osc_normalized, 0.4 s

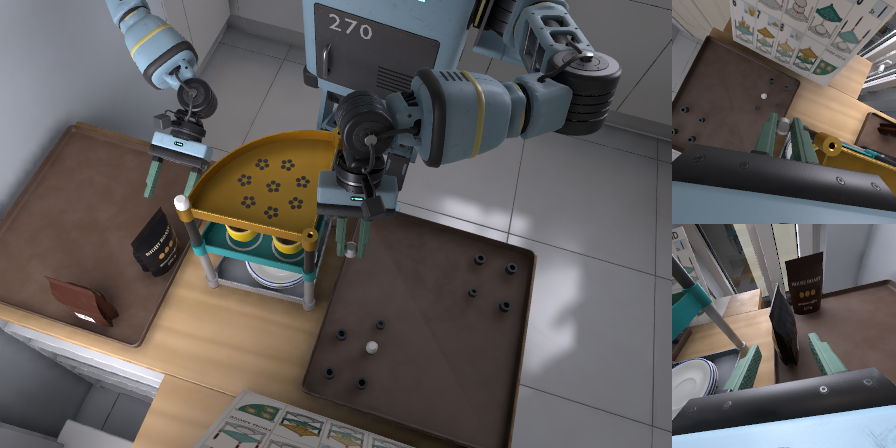R 506 -272 1000, 90 8 -42, 9 -100 1, 66. L 559 127 1193, 40 14 -90, 30 -95 -1, 20. Base. Camera 912 201 1931, -46 -13 -88, -37 93 5

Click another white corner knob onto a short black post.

[0.000, 0.000, 0.000, 0.000, 0.000, 0.000, -0.20, 0.033, -0.310, 0.294, -0.004, -0.008, -0.134, 0.99, 0.000, 0.000, 0.000]
